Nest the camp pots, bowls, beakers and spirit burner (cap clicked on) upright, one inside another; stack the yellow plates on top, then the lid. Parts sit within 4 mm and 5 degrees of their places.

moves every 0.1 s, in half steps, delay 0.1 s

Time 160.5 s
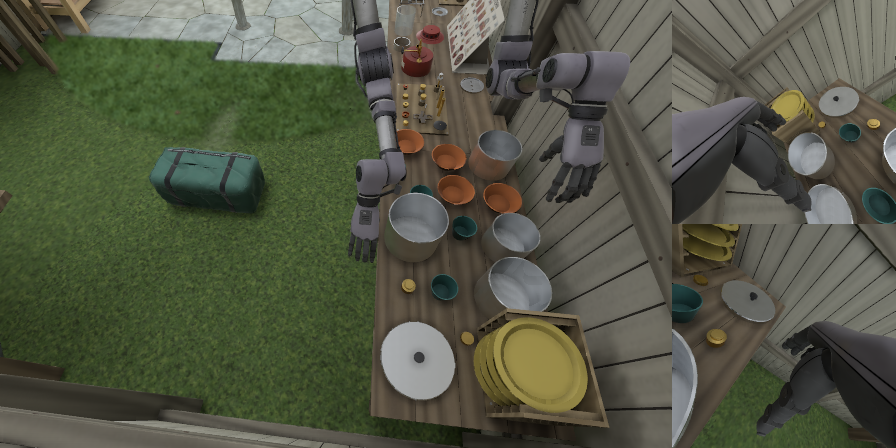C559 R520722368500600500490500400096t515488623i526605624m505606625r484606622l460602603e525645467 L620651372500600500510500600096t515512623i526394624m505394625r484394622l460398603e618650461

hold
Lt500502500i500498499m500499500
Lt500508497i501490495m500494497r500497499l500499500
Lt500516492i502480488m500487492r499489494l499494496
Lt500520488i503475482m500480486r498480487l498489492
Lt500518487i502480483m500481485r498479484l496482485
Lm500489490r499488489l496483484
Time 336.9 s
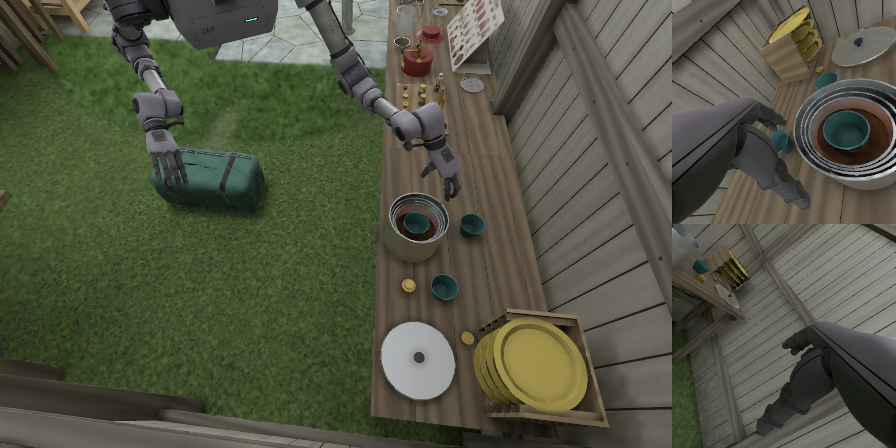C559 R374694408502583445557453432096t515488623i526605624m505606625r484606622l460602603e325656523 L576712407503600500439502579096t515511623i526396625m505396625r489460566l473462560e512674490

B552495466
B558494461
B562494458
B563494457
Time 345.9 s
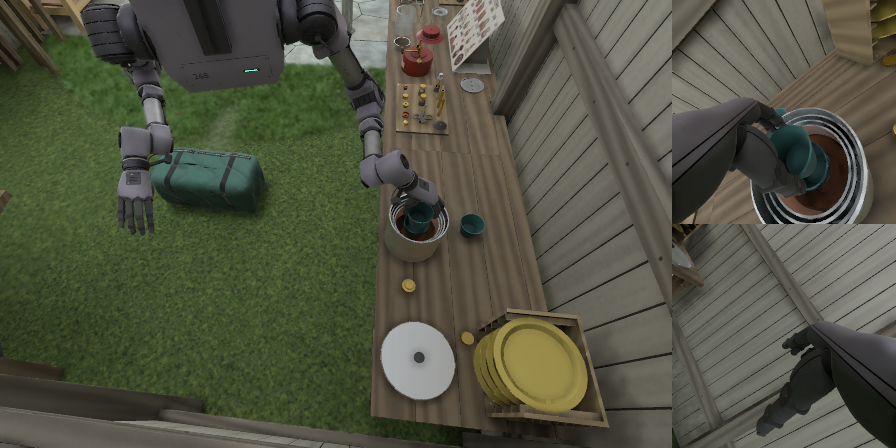C559 R364694371489583445539453421096t515488623i526606624m505606625r484606622l460602603e343656495 L562723392503600501400502509074t515497625i525408625m505408625r488457555l472460551e517678474

L498548500
L500534500t501490500i500506501m500505500
L500516500t500497500i500502500m500502500
L500504500t500501500i500499500m500499500
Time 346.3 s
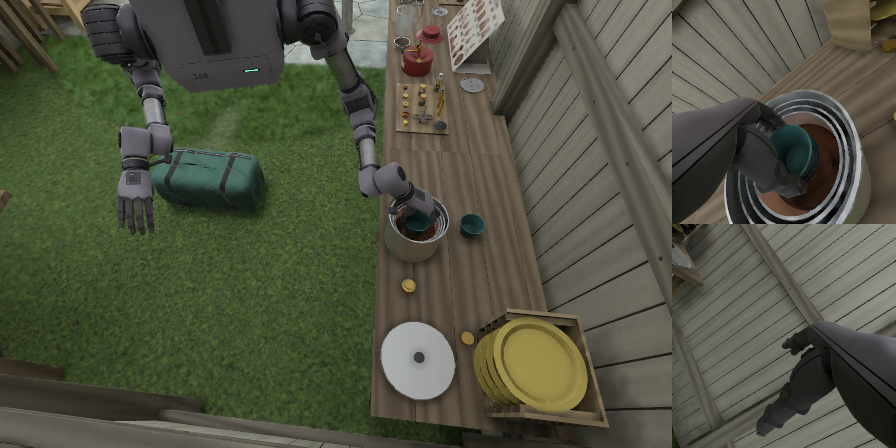C559 R364694371489583445539453421096t515488623i526605624m505606625r484606622l460602603e343656495 L562733392502600500400502509074t515497625i525408625m505408625r488457555l472460551e514680474

hold
Li500499500m500499500
Lt500500501i500499500m500499500
Lt500502500i500497500m500497500
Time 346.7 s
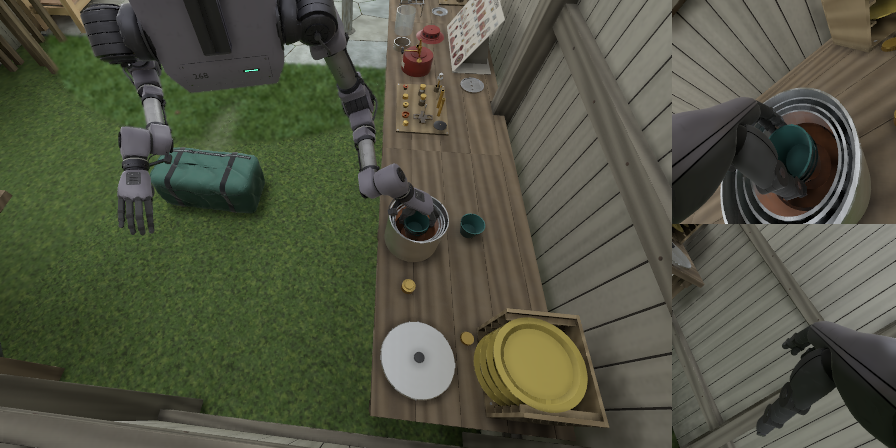C559 R364694371489583445539453421096t515488623i526605624m505606625r484606622l460602603e343656495 L561733392502600500400502509078t515500625i525406625m505407625r488457555l472460551e514680474

Lt500506500i501493500m500493500r500501503l500501502
Lt500506499i500495500r500502506l500502505
Lt500504499i500498500m500497500r500502508l501502506
Lt500501500i500501500r500502506l500501505
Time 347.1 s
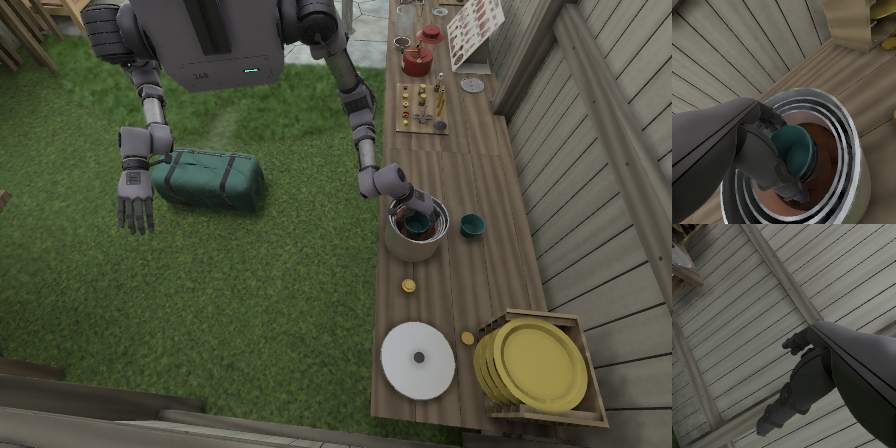C559 R364694371489583445539453421096t515488623i526606624m505606625r484606622l460602603e343656495 L561733392502600500400502509090t515505625i525400625m505400625r488459560l473462555e514680474

Lr500501504l500500503
Lr500500502l500500502
Lr500500502
Lr500500501
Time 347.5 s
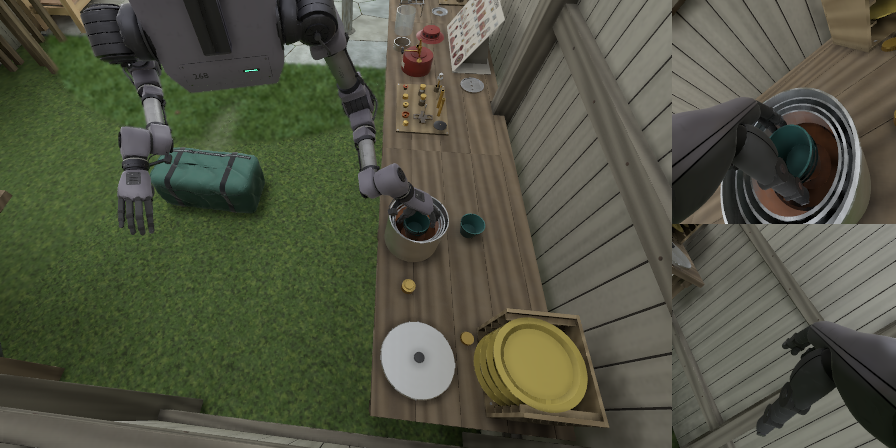C559 R364694371489583445539453421096t515488623i526605624m505606625r484606622l460602603e343656495 L561733392502600500400502509090t515506625i525401625m505400625r489460566l473462559e514680474

L500496500
L500478500
L502456500
L506430501
L515418501t500502499i500497500m500498500
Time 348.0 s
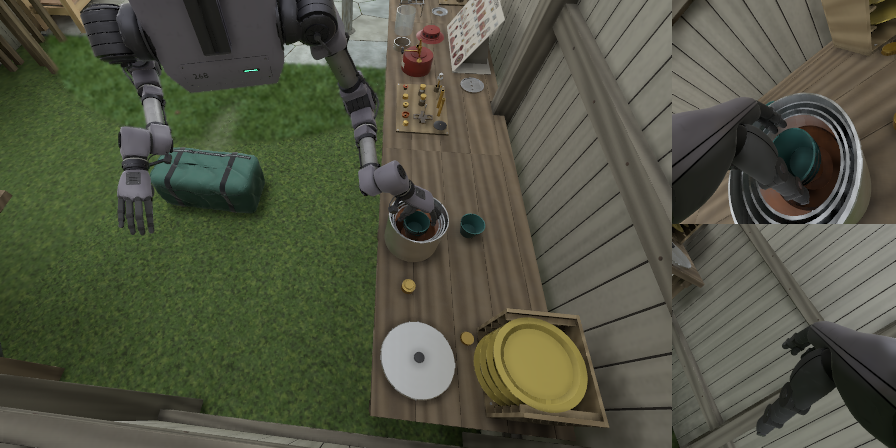C559 R364694371489583445539453421096t515488623i526606624m505606625r484606622l460602603e343656495 L562726392502600500400502509090t515506625i525401625m505400625r489460566l473462559e518677475

L542426505t500505499i500498501m500495500
L571446507i500498500m500496500
L592460511i500498500
L598470510500500502500
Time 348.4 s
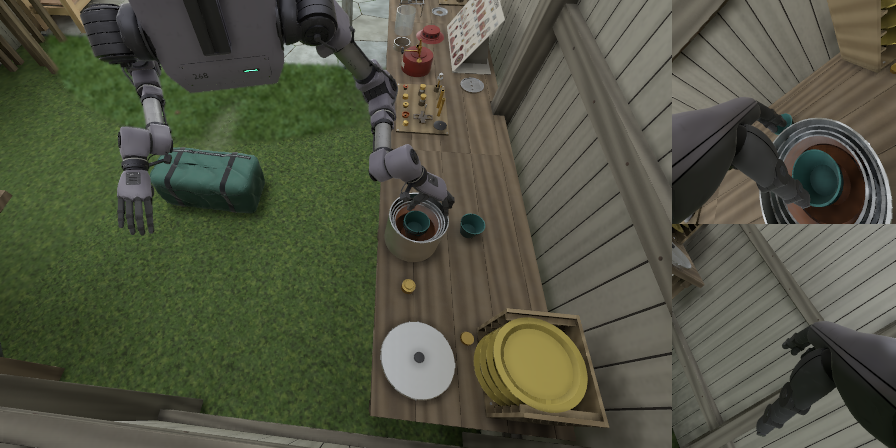C559 R364694371490583445539453421096t515488623i526605624m505606625r484606622l460602603e343656494 L572713393502600500400502509096t515510623i526398625m505396625r489460566l473462559e541661478

L599486512
L599502512500500502500
L594524511
L586544508
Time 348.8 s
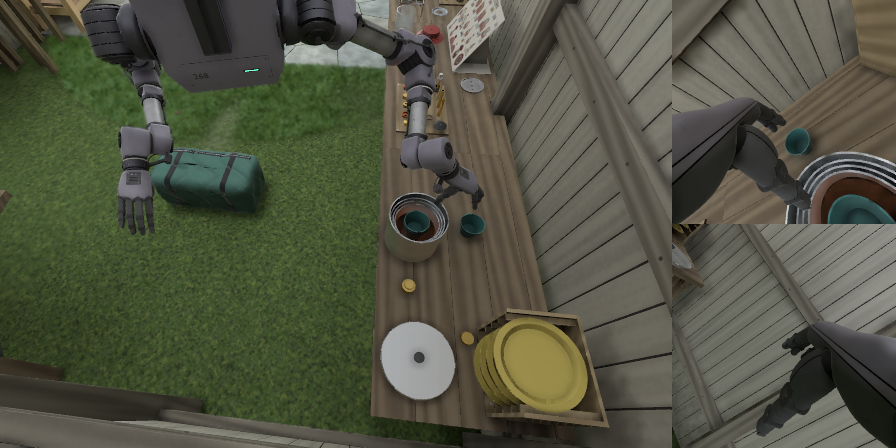C559 R364694371490583445539453421096t515488623i526605624m505606625r484606622l460602603e343655494 L593711395501600500400501509096t515511623i526396625m505396625r489460566l473462559e557641477

L573566507
L561580507
L548586506500502500500
L538582504
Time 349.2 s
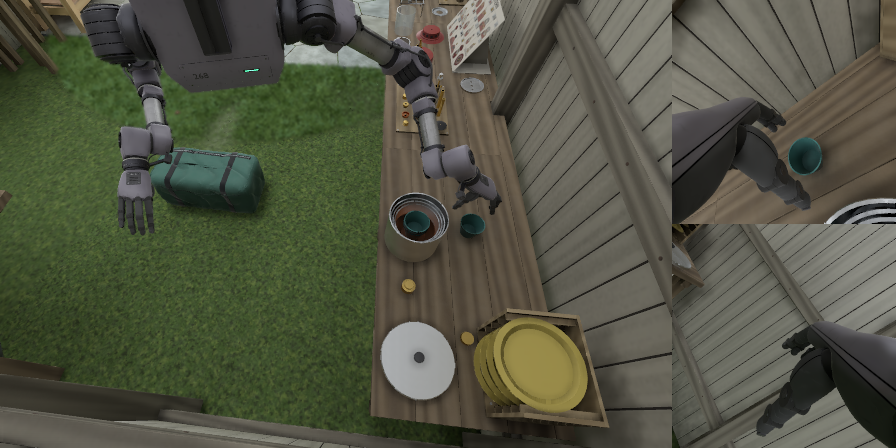C559 R364694371489583445539453421096t515488623i526605624m505606625r484606622l460602603e343656495 L608725397500600500400500509096t515511623i526396625m505396625r489460566l473462559e548656471

L527566502
L514546499
L506524499500500498500
L502512500
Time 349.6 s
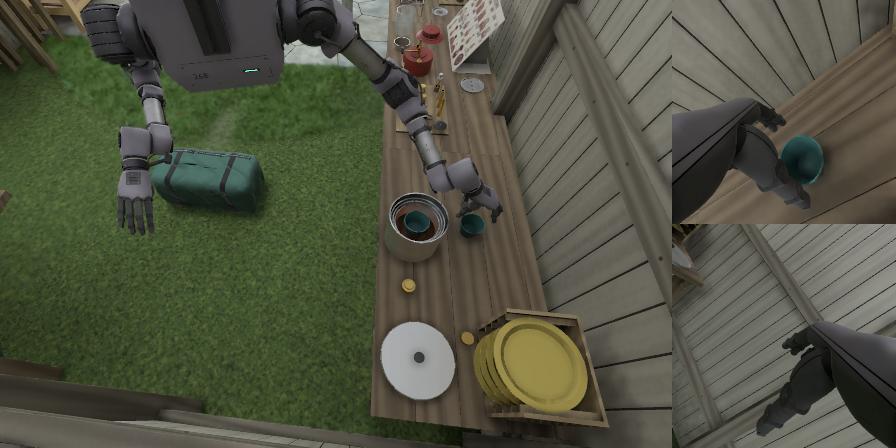C559 R364694371489583445539453421096t515488623i526605624m505606625r484606622l460602603e343656495 L614736398500600500401500510096t515511623i526396625m505396625r489460566l473462559e543663464

L502504500
hold
hold
hold
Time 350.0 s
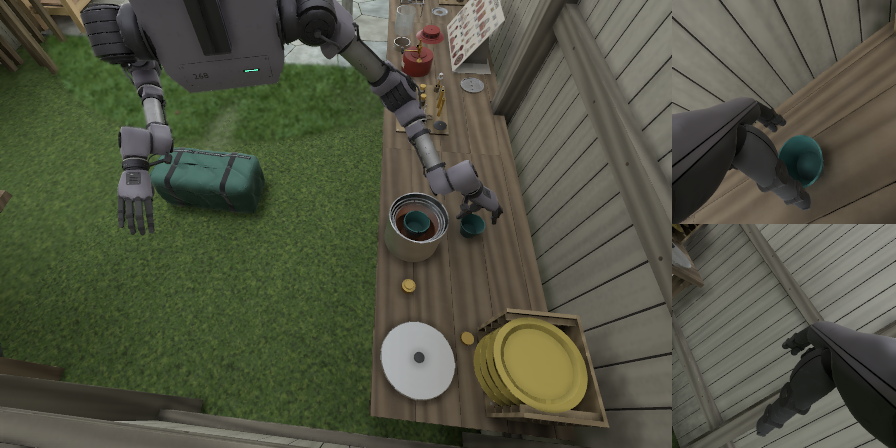C559 R364694371489583445539453421096t515488623i526605624m505606625r484606622l460602603e343656495 L614737398500600500400500510096t515511623i526396625m505396625r489460566l473462559e543664464

L500516500
L500530500
L498538500
L500536500
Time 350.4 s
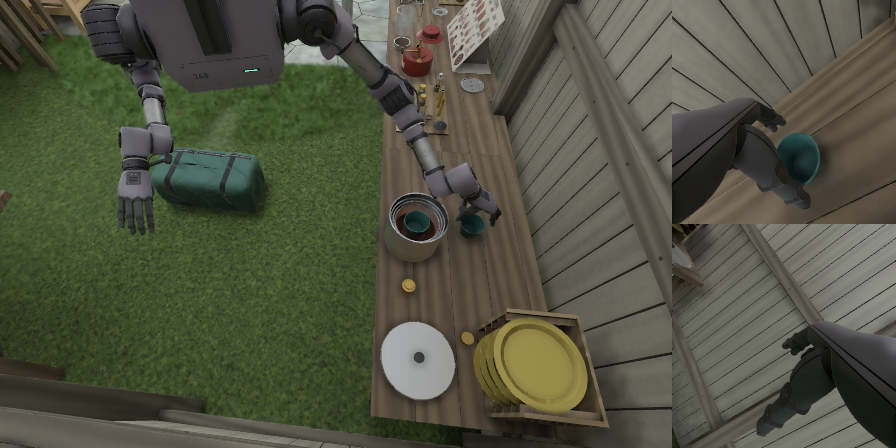C559 R364694371489583445539453421096t515488623i526605624m505606625r484606622l460602603e343656495 L614742398500600500400500510096t515511623i526396625m505396625r489460566l473462559e540666461

L502534502
L502526500
L500516500
hold
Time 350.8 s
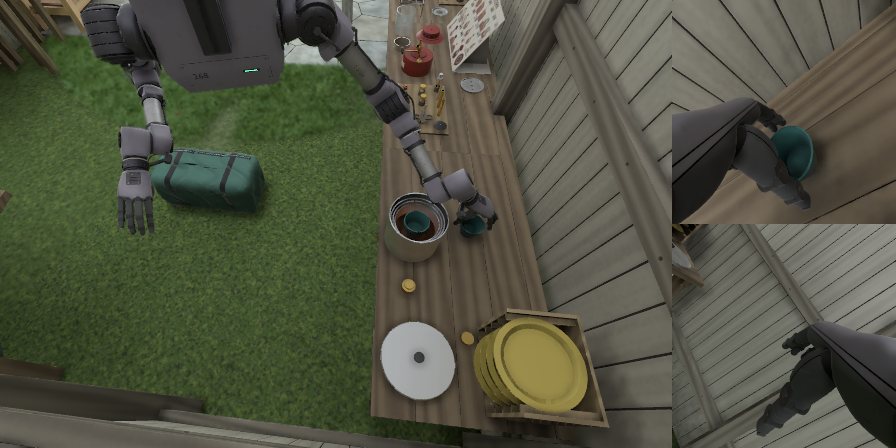C559 R364694371489583445539453421096t515488623i526605624m505606625r484606622l460602603e343656495 L614748398500600500400500510096t515511623i526396625m505396625r489460566l473462559e538669457

hold
Lt500495501i500503501m500502500
Lt500492501i499506500m500505500
Lt500489501i499509500m500508500
Lt500489500i499509499m500510500
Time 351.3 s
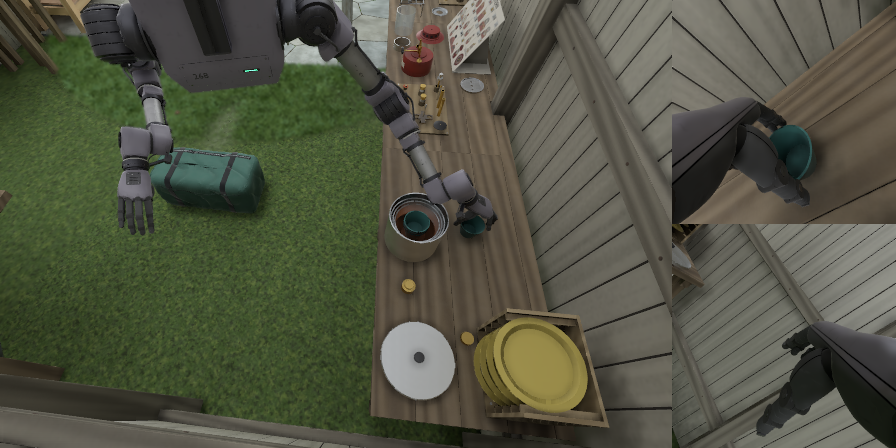C559 R364694371489583445539453421096t515488623i526606624m505606625r484606622l460602603e343656495 L614748398500600500400500510089t515504624i525402626m505399625r489460566l473462559e538669457

Lt500489500i499509500m500511500
Lt500501500i500501500m500511500
Lt501497500i500503500m500501500
Lt501489501i500505501m500501500r500500498l500500498
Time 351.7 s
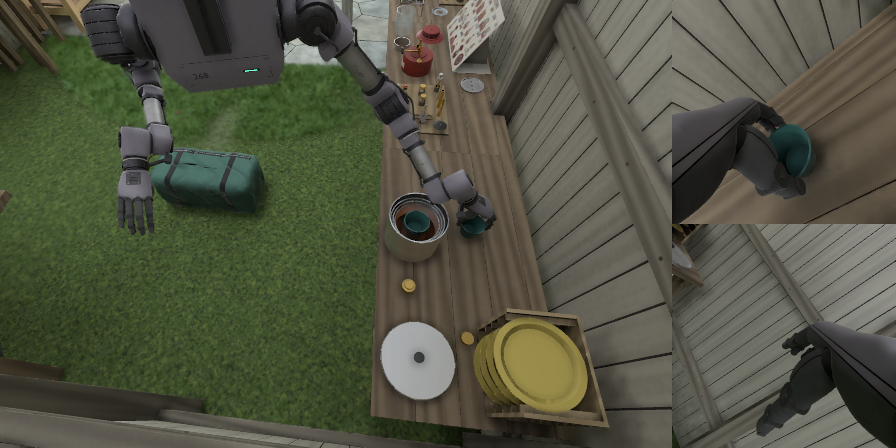C559 R364694371489583445539453421096t515488623i526605624m505606625r484606622l460602603e343656495 L614748398500600500400500510077t515500624i525408625m505409625r489460566l473462559e538669457

Lt501481501i499508501m500502500r500500497
Lm500505500r500500497l500500497
Lt500486500i499510501m500507500r500500497
Li499510500r500500497l500500498
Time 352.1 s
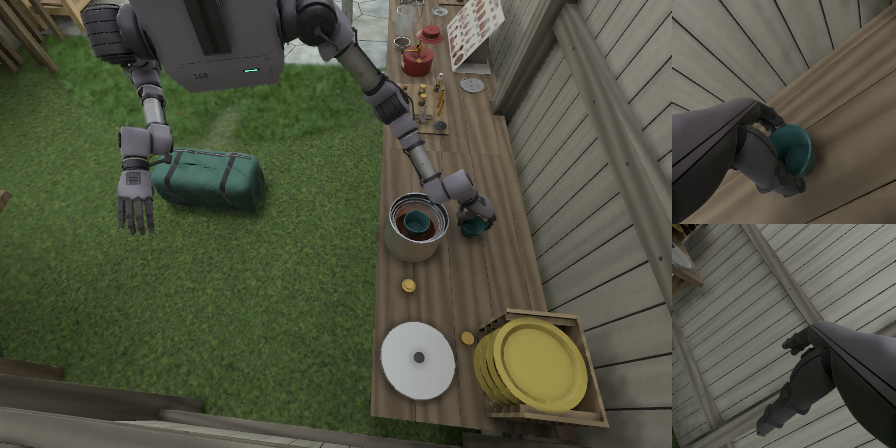C559 R364694371489583445539453421096t515488623i526606624m505606625r484606622l460602603e343656495 L614748398500600500400500510073t515495625i525408625m505407626r489460563l473462556e538669457

L500496500r500500497l500500498
L500478500
L500456498t502485500r500499497l500499498
L492430491
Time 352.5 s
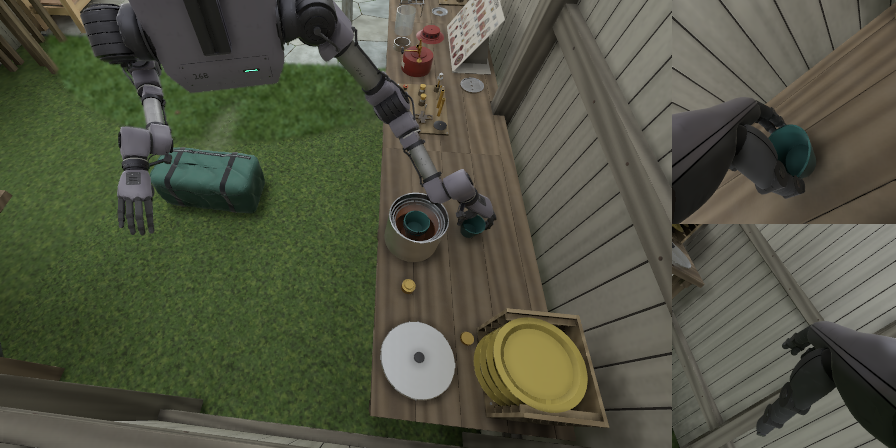C559 R364694371489583445539453421096t515488623i526606624m505606625r484606622l460602603e343656495 L614745398500600500400500510073t514496625i525409625m505408626r489460559l473462554e540667460

L480416484m500506499r500499498l500499498
L467412472
L457416462t501486500r500499499l500499498
L452420455
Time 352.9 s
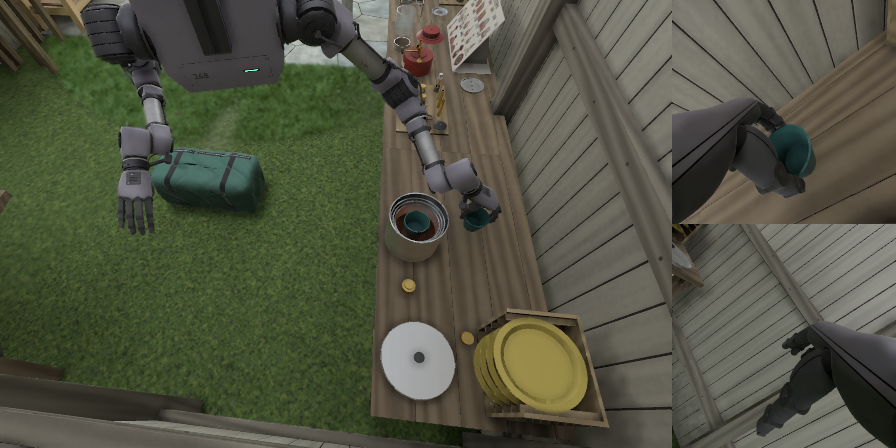C559 R364694371489583445539453421096t515488623i526606624m505606625r484606622l460602603e343656495 L609728393501600500400501510072t515496625i525409625m505408625r488459557l473461552e546660467

L450420456
L445422461
L436430467
L420442480
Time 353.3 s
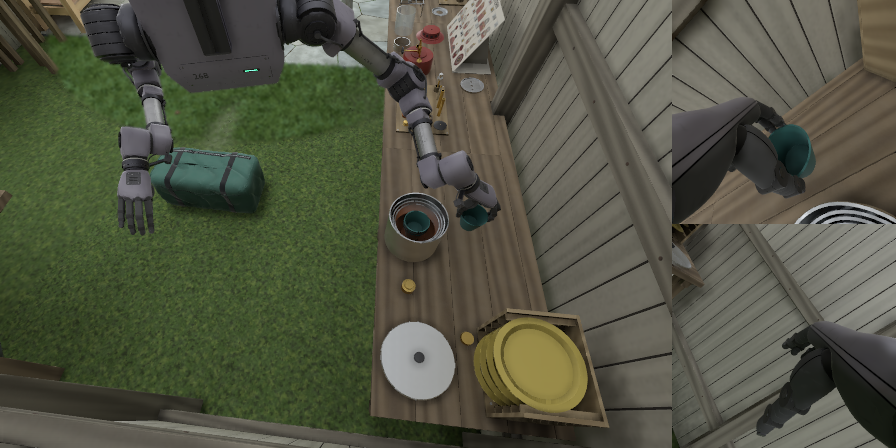C559 R364694371489583445539453421096t515488623i526605624m505606625r484606622l460602603e343656495 L598712385501600500400501510072t515496625i525409625m505408625r488458556l472460551e549657467

L409456493
L402476511
L402494521
L406510530
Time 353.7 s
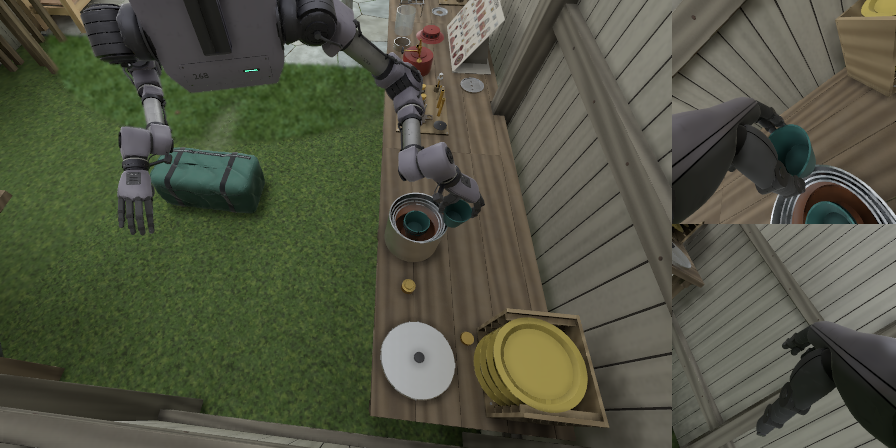C559 R364694371489583445539453421096t515488623i526605624m505606625r484606622l460602603e343656495 L579704384501600500401501510072t515496625i525409625m505408625r488458556l472460551e543662470

L415518534
L437518530
L458514521
L480508510
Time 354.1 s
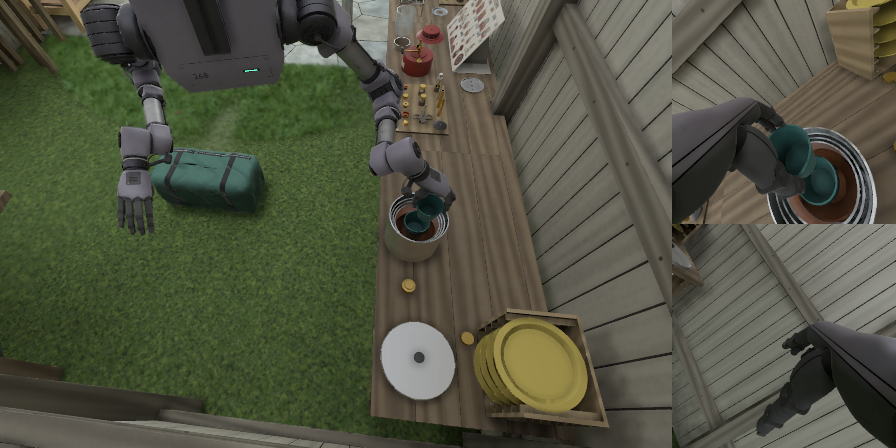C559 R364694371489583445539453421096t515488623i526606624m505606625r484606622l460602603e343656495 L564707391501600500400501510072t515496625i525409625m505408625r488458556l472460551e531670476

L491504504
hold
hold
hold
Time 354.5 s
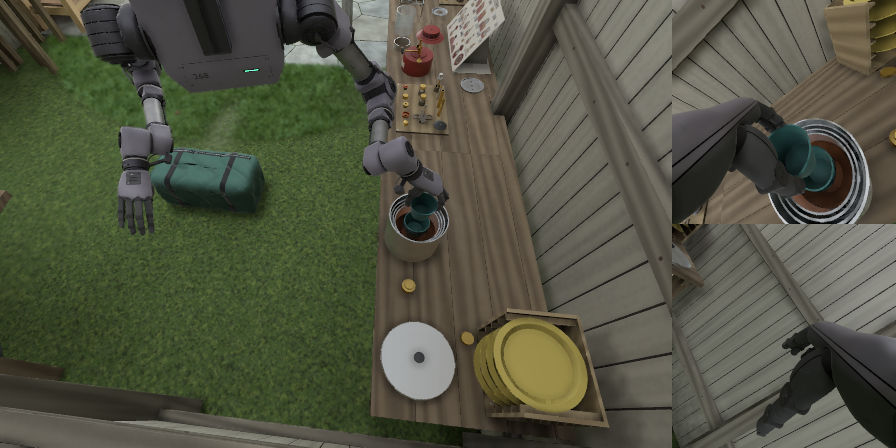C559 R364694371489583445539453421096t515488623i526606624m505606625r484606622l460602603e343656495 L562708392500600500400500510072t515496625i525409625m505408625r488458556l472460551e530671476

L500520500
L498544500500500498500
L496566499
L498574498
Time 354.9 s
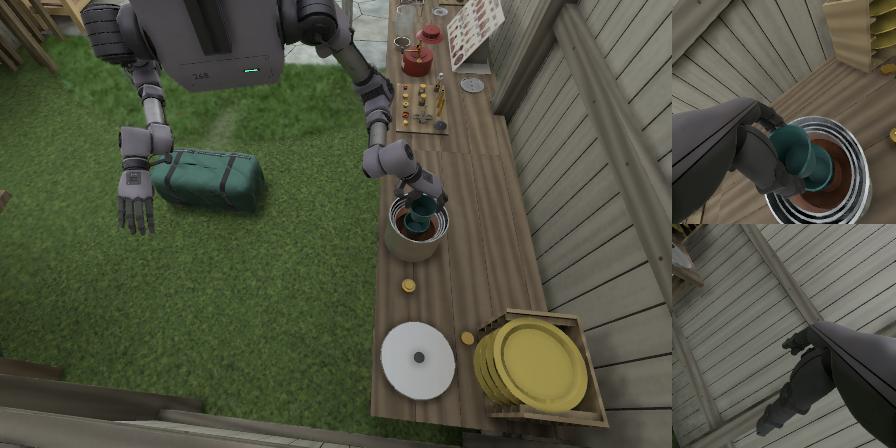C559 R364694371489583445539453421096t515488623i526605624m505606625r484606622l460602603e343656495 L561714392501600500400501510072t515496625i525409625m505408625r488458556l472460551e524675476

L502570500
L500556500
L500540500
L500528500498500498500t501489500i500506501m500504500r500499499
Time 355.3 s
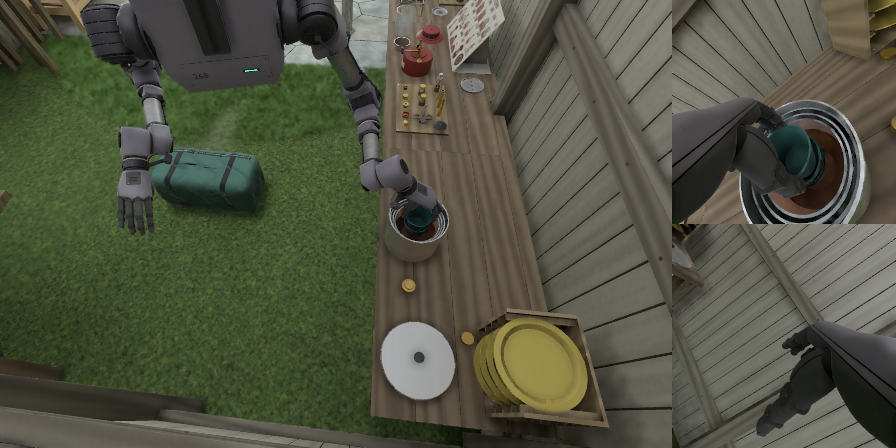C559 R364694371489583445539453421096t515488623i526605624m505606625r484606622l460602603e343656495 L561727392501600500401501510072t515496625i525409625m505408625r488458556l472460551e517678475

L500514500t500496500i500502500m500501500r500499500
Lt500501500i500499500m500499500r500501500
Lr500501501
Lm500499500
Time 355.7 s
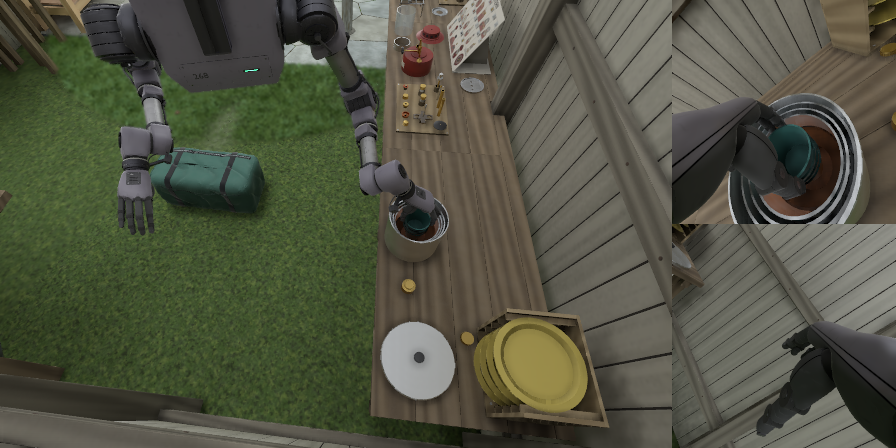C559 R364694371489583445539453421096t515488623i526605624m505606625r484606622l460602603e343656495 L561730392502600499401502510076t515498624i525407625m505407625r488458556l472460551e516679475

Lt500500501i500499500m500499500
Lt500502500i500497500m500497500
Lt500507500i501493500m500493500r500501502l500501502
Lt501507500i501493500m500493500r500501505l500501504
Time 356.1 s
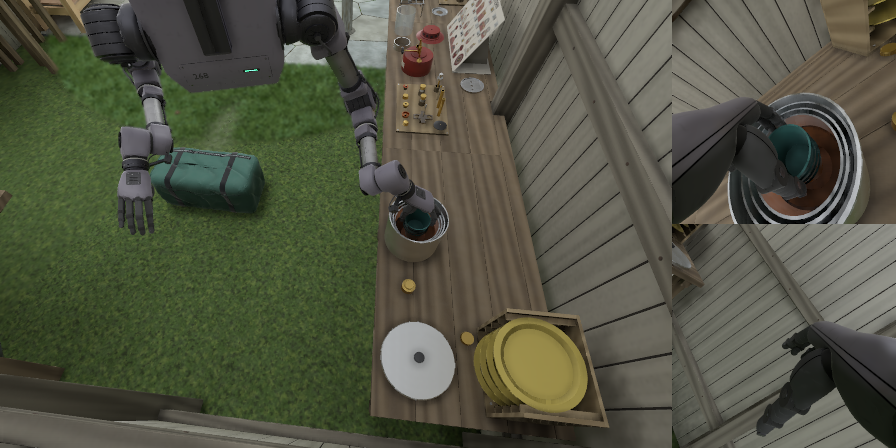C559 R364694371489583445539453421096t515488623i526605624m505606625r484606622l460602603e343656495 L561730392502600499401502510083t514501625i525403625m505403625r488459557l472461551e516679475

Li500497500m500497500r500501505l500501505
L500498500t500501500i500501500r500501506l500501505
L500486500m500501500l500501504
L500470500m500501500r500500503l500501503
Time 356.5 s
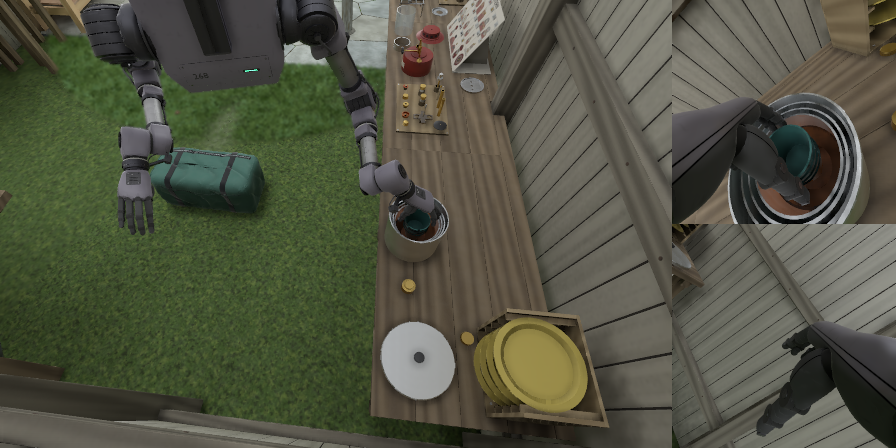C559 R364694371489583445539453421096t515488623i526606624m505606625r484606622l460602603e343656495 L561729392502600499401502510091t515506625i525401625m505400625r489460564l473462558e516678475

L502456500
L502450500r500500501
L500456500
L500468500
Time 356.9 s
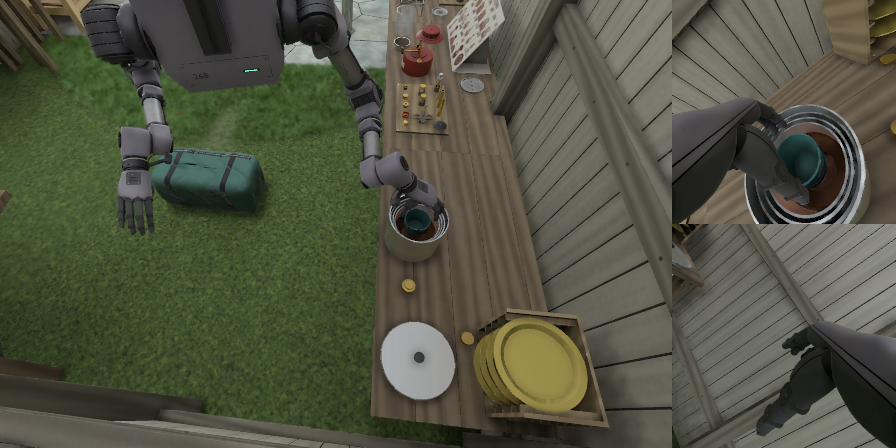C559 R364694371489583445539453421096t515488623i526606624m505606625r484606622l460602603e343656495 L561719392502600499401502510090t515506625i525401625m505400625r489460566l473463559e521676476

L500484500
L500494500
hold
hold
L500500500m500501500
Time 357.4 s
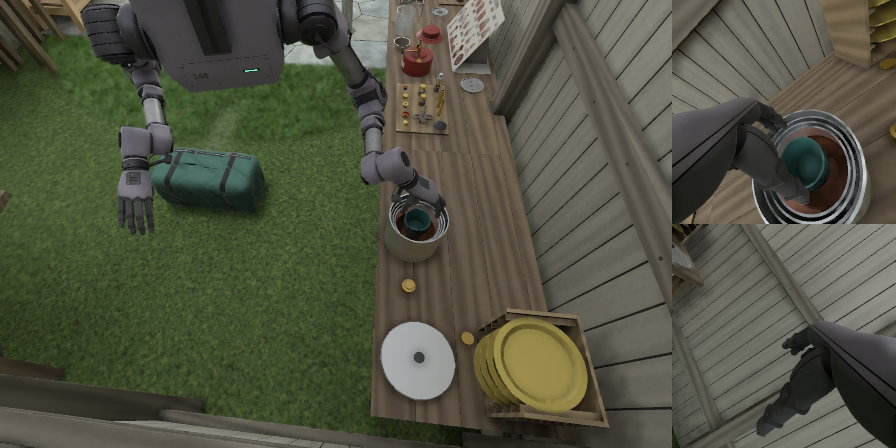C559 R364694371489583445539453421096t515488623i526605624m505606625r484606622l460602603e343656495 L561717392502600499401502510090t515506625i525401625m505400625r489460566l473463559e522675476

Lt500501499i500498500m500515498
Lt500504499i500496500m500537485
Lt500506499i500495500m500549464
Lm500536457
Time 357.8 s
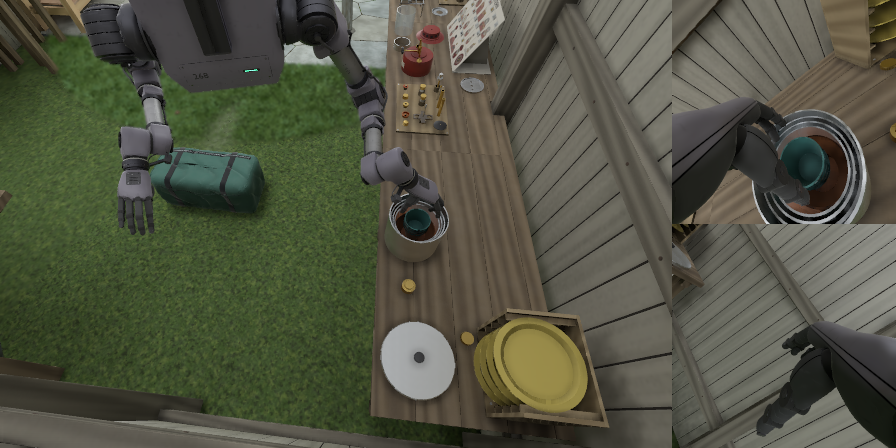C559 R364694371489583445539453421096t515488623i526605624m505606625r484606622l460602603e343656495 L561717392502600499401502510077t514510624i526396625m505440608r489460566l473463559e522675476

Lt501502499m500517471
hold
Lm500502493
Lt500501500m500500495
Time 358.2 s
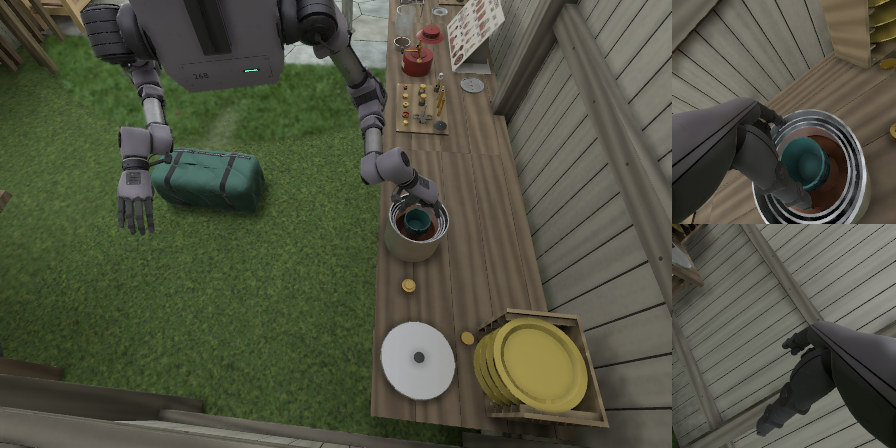C559 R364694371489583445539453421096t515488623i526605624m505606625r484606622l460602603e343656495 L561717392502600499401502510070t515512623i526397625m505457578r489460566l473463559e522675476

hold
Lm500500499
L500494500t500492502i500503501
L500482500t500488501i500506500
